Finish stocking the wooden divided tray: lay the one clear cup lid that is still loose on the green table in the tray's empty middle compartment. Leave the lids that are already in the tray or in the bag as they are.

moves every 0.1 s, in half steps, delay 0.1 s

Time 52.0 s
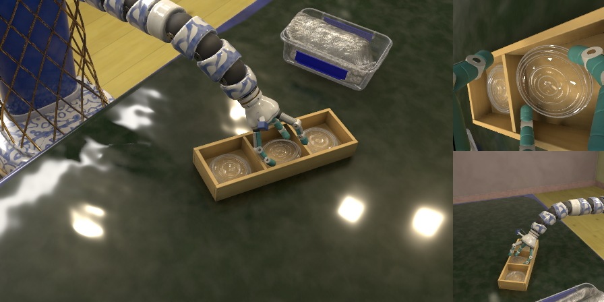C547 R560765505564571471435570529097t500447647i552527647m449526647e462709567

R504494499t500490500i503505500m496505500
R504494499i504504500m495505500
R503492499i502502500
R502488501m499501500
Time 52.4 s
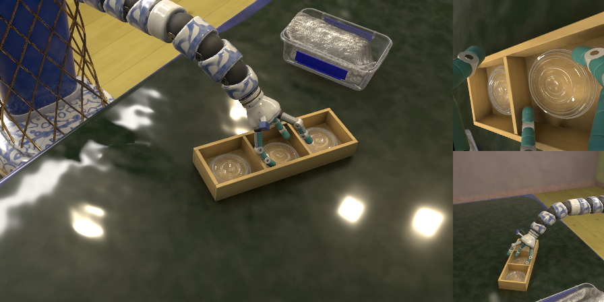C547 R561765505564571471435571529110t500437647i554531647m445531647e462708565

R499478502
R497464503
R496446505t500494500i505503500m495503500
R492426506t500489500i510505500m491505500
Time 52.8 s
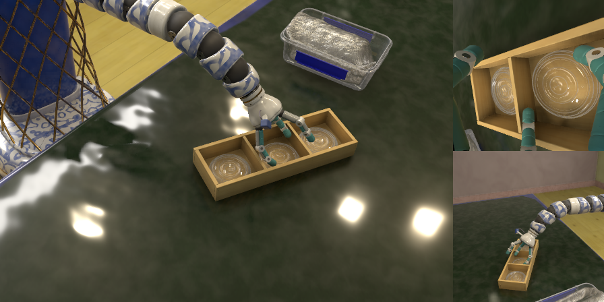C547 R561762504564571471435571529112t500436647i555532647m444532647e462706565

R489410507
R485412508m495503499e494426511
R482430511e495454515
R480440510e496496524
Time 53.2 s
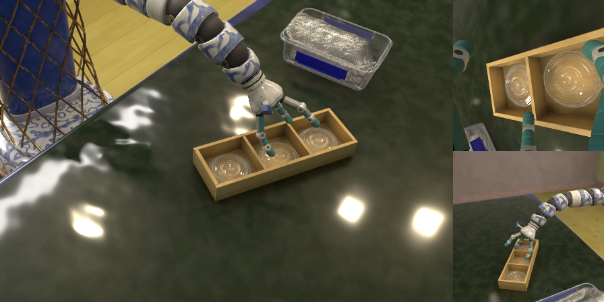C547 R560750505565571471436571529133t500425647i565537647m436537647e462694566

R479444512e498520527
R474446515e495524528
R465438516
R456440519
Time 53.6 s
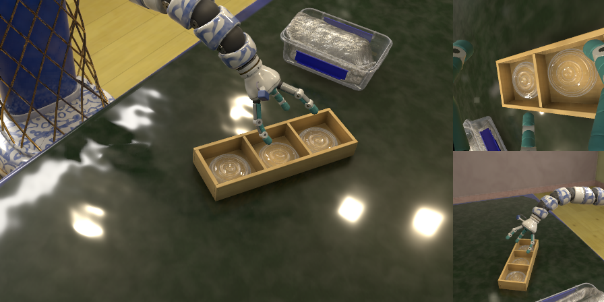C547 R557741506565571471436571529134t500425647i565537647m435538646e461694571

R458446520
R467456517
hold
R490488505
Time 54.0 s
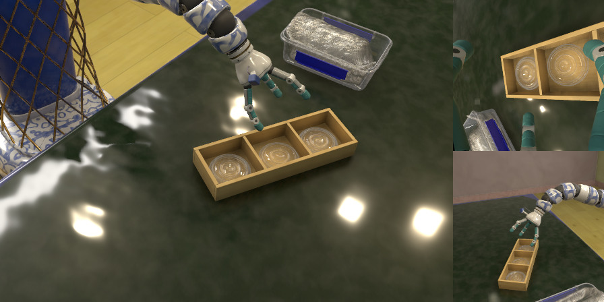C547 R551733509565571471436571529134t500425647i565537647m435538646e458696575

hold
hold
hold
R499498502
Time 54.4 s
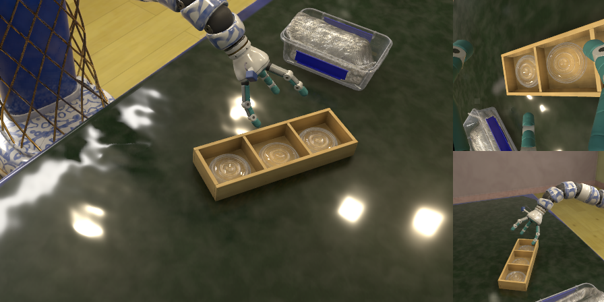C547 R550732510564571471435571529134t500425647i565537647m435538646e458696576

hold
hold
hold
hold
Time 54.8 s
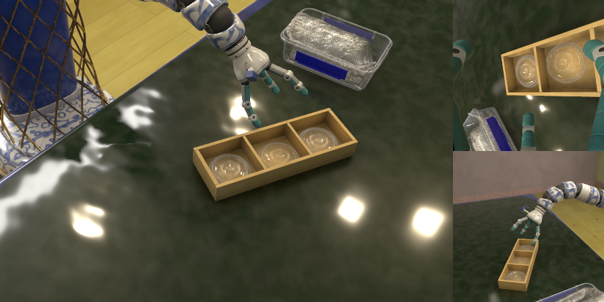C547 R550732510564571471435571529134t500425647i565537647m435538646e458696576

hold
hold
hold
hold
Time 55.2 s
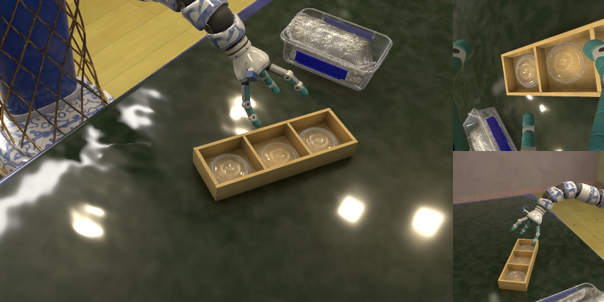C547 R550732510564571471435571529134t500425647i565537647m435538646e458696576

done
